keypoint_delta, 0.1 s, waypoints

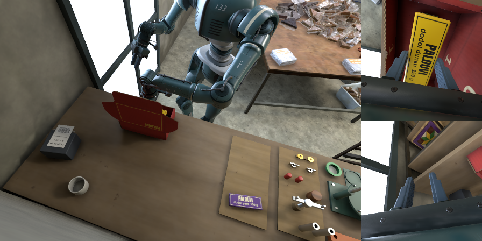R -218 741 882, -39 87 -30, 60 -1 -80, 30. L -96 765 576, 0 100 -2, -27 -1 -96, 52. Base. Camera 878, 5 83 56, 100 -6 0

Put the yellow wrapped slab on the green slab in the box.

R500500500500500500500500500 L501555500501500504499500495 B500500500
